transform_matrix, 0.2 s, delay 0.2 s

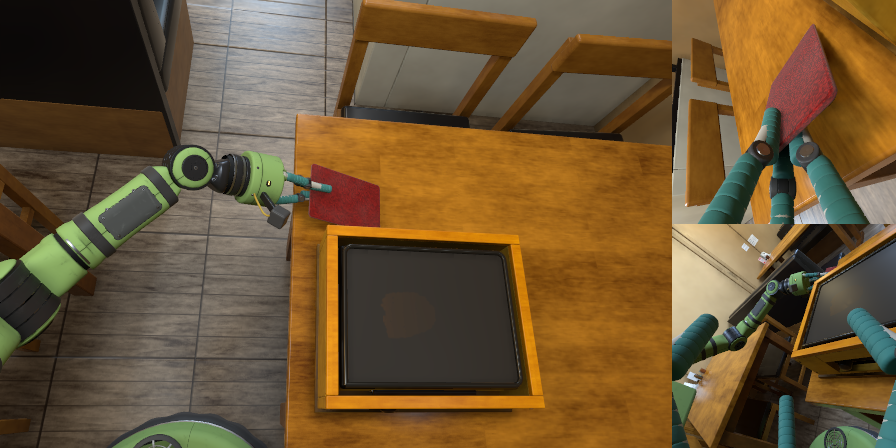R 495 -191 257, 22 97 -7, 93 -23 -29, 102. L 659 271 54, 71 -57 -42, -70 -50 -50, 8. Camera 356 87 773, 36 16 -92, 70 -70 15
right matrix: 0.303 0.927 0.220 0.495 0.000 -0.231 0.973 -0.191 0.953 -0.295 -0.070 0.257; gripper: 0.102
left matrix: -0.076 -0.703 0.707 0.659 -0.651 -0.502 -0.569 0.271 0.755 -0.503 -0.420 0.054; gripper: 0.008

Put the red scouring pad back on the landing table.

left matrix: -0.074 -0.705 0.706 0.660 -0.651 -0.502 -0.569 0.271 0.756 -0.501 -0.422 0.055; gripper: 0.052
